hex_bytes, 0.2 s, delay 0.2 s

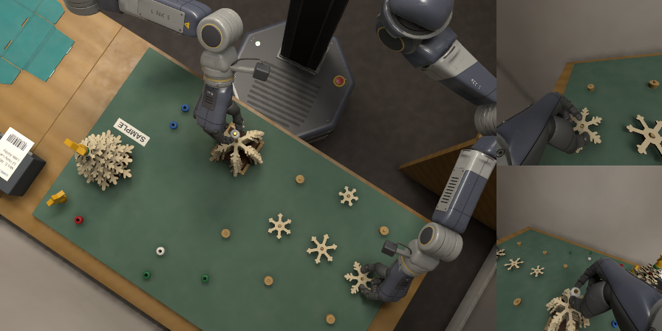R -34 953 186, 33 91 -26, -54 -5 -84, 8, tips 16 29 124, 16 60 126, 6 44 69, -10 41 61, -21 40 55. L 287 1136 -146, -42 90 5, 14 1 99, 13, tips 15 -27 124, 15 -67 125, 7 -43 74, -10 -40 66, -22 -39 60. Base. Camera 1173, 0 99 12, 100 0 0

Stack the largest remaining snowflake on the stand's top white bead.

7767F692C800800800FFF8008008008008008008008008008008008008008008007F37FC816800800800FFF8037DD8067FF7CE802800800800800800800800800800800800800
